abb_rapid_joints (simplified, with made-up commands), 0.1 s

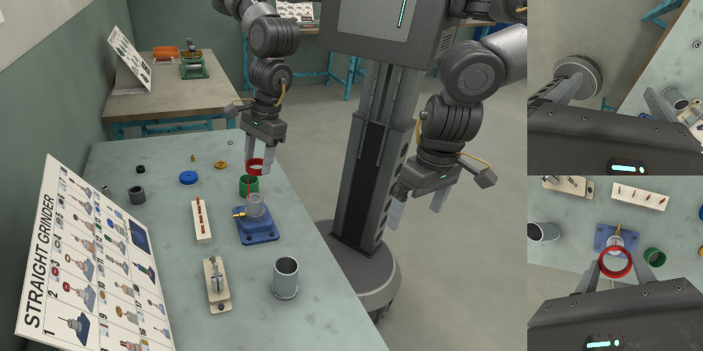R joints 91 -2 -108 75 -71 -4 -6, 573 -14 189, 16 -2 -99, -11 -99 0, 55. L joints 100 44 -124 108 -62 -1 41, 482 338 182, 0 -1 -100, 94 -34 0, 110. Torso joints 859. Base. Camera 1065 455 607, -62 -56 -55, -68 73 2
T_ROB_R: MoveAbsJ [90.7,-1.9,-108.4,74.9,-71.4,-4.1,-6.1], v10, fine, tool0;
T_ROB_R: g_MoveTo 55.2;
T_ROB_L: MoveAbsJ [99.8,44.2,-123.6,107.5,-62.2,-0.8,40.9], v10, fine, tool0;
T_ROB_L: g_MoveTo 110.0;
Set_torso [858.7];
Set_base [0.0,0.0,0.0];

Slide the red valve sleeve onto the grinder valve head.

T_ROB_R: MoveAbsJ [89.4,-3.9,-110.1,70.9,-69.7,-4.0,-4.2], v200, fine, tool0;
T_ROB_R: g_MoveTo 51.0;
T_ROB_L: MoveAbsJ [99.8,44.0,-123.6,107.5,-62.3,-0.9,41.1], v20, fine, tool0;
Set_torso [859.6];
Set_base [0.2,0.0,0.0];
